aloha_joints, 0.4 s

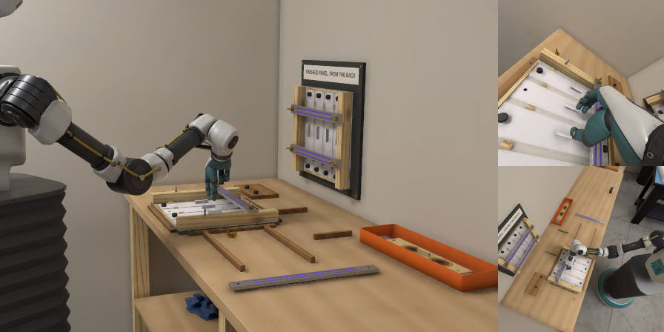R joints 48 5 70 34 -91 -45, 631 -183 67, 0 2 -100, 63 78 2, 37, tips 15 21 124, 23 73 126, 6 73 125, -10 40 66, -21 39 59. Torso joints 356. Base. Camera -793 -1506 509, 76 63 -18, 64 -77 1
[0.843, 0.090, 1.221, 0.590, -1.596, -0.789, 0.39, 0.015, 0.021, 0.124, 0.023, 0.073, 0.126, 0.006, 0.073, 0.125, -0.010, 0.040, 0.066, -0.021, 0.039, 0.059, 0.356, 0.000, 0.000, 0.000]

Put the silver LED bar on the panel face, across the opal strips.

[0.657, 0.219, 1.557, 0.529, -1.595, -0.399, 0.45, 0.015, 0.018, 0.124, 0.023, 0.076, 0.126, 0.006, 0.076, 0.125, -0.010, 0.040, 0.066, -0.021, 0.039, 0.059, 0.356, 0.000, 0.000, 0.000]
